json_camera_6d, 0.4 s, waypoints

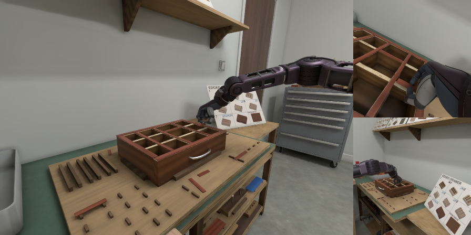R 113 30 698, -22 97 5, -65 -19 74, 3, tips 14 26 91, 16 46 92, 6 38 53, -8 35 47, -18 35 42. Base. Camera 322, 0 -97 -25
{"arm": {"position": [0.113, 0.030, 0.698], "rotation": [-0.727, -0.134, -0.673, -0.649, -0.186, 0.738], "gripper": 0.003, "thumb": [0.014, 0.026, 0.091], "index": [0.016, 0.046, 0.092], "middle": [0.006, 0.038, 0.053], "ring": [-0.008, 0.035, 0.047], "little": [-0.018, 0.035, 0.042]}, "base": [0.000, 0.000, 0.000]}

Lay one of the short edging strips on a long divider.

{"arm": {"position": [0.107, 0.037, 0.700], "rotation": [-0.702, -0.135, -0.699, -0.675, -0.186, 0.714], "gripper": 0.001, "thumb": [0.014, 0.031, 0.088], "index": [0.017, 0.040, 0.090], "middle": [0.006, 0.038, 0.053], "ring": [-0.008, 0.034, 0.048], "little": [-0.018, 0.035, 0.042]}, "base": [0.000, 0.000, 0.000]}
